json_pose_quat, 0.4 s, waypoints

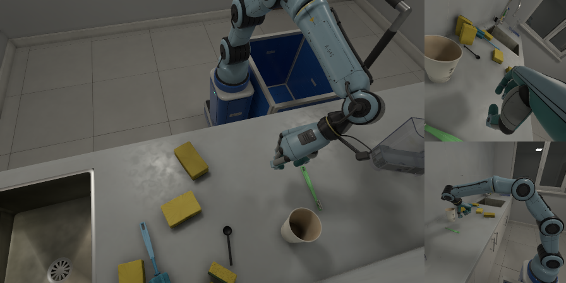R 313 686 100, 0 0 -100, 100 -5 0, 16, tips 20 32 128, 20 80 130, 8 52 88, -12 48 79, -25 46 71. Camera 628 914 756, -15 -49 -86, -97 26 2
{"arm": {"position": [0.313, 0.686, 0.100], "rotation": [0.002, 0.724, 0.690, -0.001], "gripper": 0.016, "thumb": [0.020, 0.032, 0.128], "index": [0.020, 0.080, 0.130], "middle": [0.008, 0.052, 0.088], "ring": [-0.012, 0.048, 0.079], "little": [-0.025, 0.046, 0.071]}}

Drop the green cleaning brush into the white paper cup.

{"arm": {"position": [0.219, 0.777, 0.033], "index": [0.020, 0.080, 0.129], "middle": [0.008, 0.052, 0.089]}}
